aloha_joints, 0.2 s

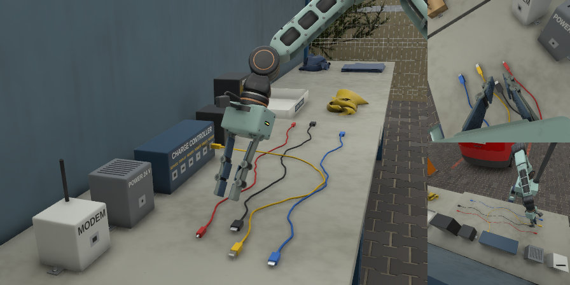R joints 37 38 53 110 -4 32 -64, 526 168 954, 15 48 -87, 96 -29 0, 27. Torso joints 348. Base. Camera 202 1003 1345, 37 -88 -31, -92 -38 -4
[0.638, 0.667, 0.923, 1.923, -0.070, 0.551, -1.111, 0.19, 0.348, 0.000, 0.000, 0.000]

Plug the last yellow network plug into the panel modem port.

[0.559, 0.700, 0.943, 1.901, -0.102, 0.587, -1.142, 0.19, 0.348, 0.000, 0.000, 0.000]
